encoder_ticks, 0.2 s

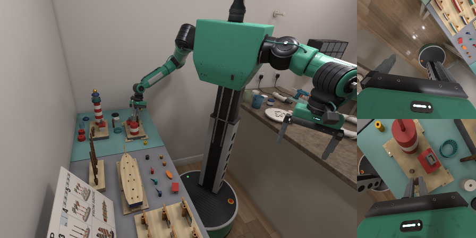R joints -54 33 28 107 64 -54 -54, 199 -530 80, 30 18 -94, 52 -85 0, 13. L joints 45 77 -37 122 87 -102 40, 443 421 451, 0 0 -100, 0 -100 0, 110. Torso joints 904. Base. Camera 1039 357 782, -73 -47 -50, -57 82 7
1439,2421,2366,3264,2773,1437,1433,13,2560,2929,1625,3435,3038,889,2502,110,904,0,0,2048

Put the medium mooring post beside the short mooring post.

1439,2422,2366,3263,2774,1437,1430,8,2559,2929,1625,3435,3038,889,2502,110,904,0,0,2048
